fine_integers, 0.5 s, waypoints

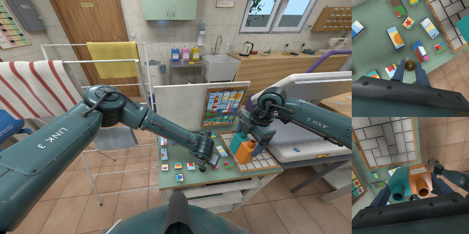R 430 -283 185, 0 0 -100, -98 -21 0, 95. L 418 -129 76, 35 -23 -91, -55 -84 0, 27. Base. Head 1 39. Camera 115 1 575, 78 1 -63, 2 -100 0
43024,-28341,18531,-24461,19685,25,9522,41838,-12929,7561,28287,-8443,6175,2657,0,0,0,166,6804

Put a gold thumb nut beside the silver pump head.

43012,-28345,18549,-24445,19683,34,9119,41063,-12520,5461,28283,-8431,6170,4357,5,4,0,166,6804
